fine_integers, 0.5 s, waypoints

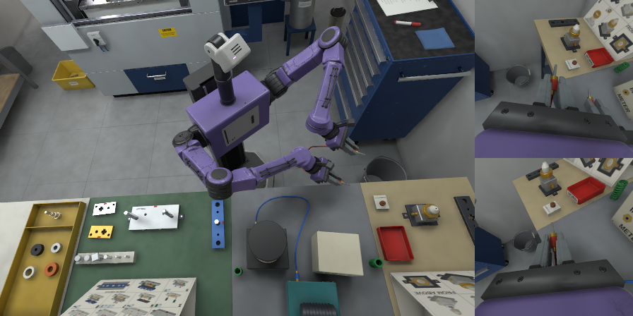R 562 169 122, 69 46 -56, 55 -84 0, 15. L 516 279 193, 70 39 -59, 49 -87 -1, 16. Base. Camera 669 -304 1113, -41 19 -89, 59 80 -11
56209,16881,12155,-24501,-7320,-13036,1514,51558,27866,19302,-25291,-6512,-12815,1550,0,0,0

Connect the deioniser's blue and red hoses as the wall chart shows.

48453,5189,17351,-27955,714,-14753,14,57542,21446,19327,-28556,1986,-14036,8,-5,1,3
